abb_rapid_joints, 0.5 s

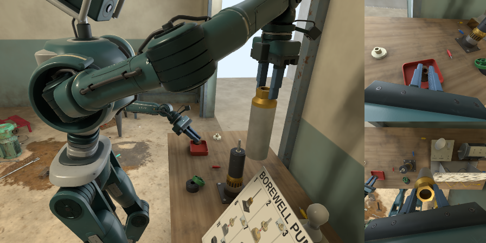R joints 116 35 -93 76 -72 107 -151, 509 -209 451, 0 0 -100, 25 -97 0, 40. L joints -24 34 -3 118 -135 36 -19, 404 238 63, 72 -39 -58, -47 -88 1, 16. Torso joints 455. Base. Camera 268 -746 633, 6 90 -44, 100 -6 1
T_ROB_R: MoveAbsJ [116.1,34.9,-92.5,76.1,-71.7,107.3,-151.1], vmax, fine, tool0;
T_ROB_R: g_MoveTo 39.9;
T_ROB_L: MoveAbsJ [-23.6,33.8,-3.0,118.2,-135.2,35.7,-18.5], vmax, fine, tool0;
T_ROB_L: g_MoveTo 15.9;
Set_torso [454.6];
Set_base [0.0,0.0,0.0];

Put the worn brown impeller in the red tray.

T_ROB_R: MoveAbsJ [116.4,34.9,-92.4,76.0,-71.5,107.6,-151.1], vmax, fine, tool0;
T_ROB_R: g_MoveTo 0.4;
T_ROB_L: MoveAbsJ [-21.0,32.3,-6.6,111.8,-134.5,31.7,-21.8], vmax, fine, tool0;
T_ROB_L: g_MoveTo 0.0;
Set_base [0.1,-0.1,0.0];
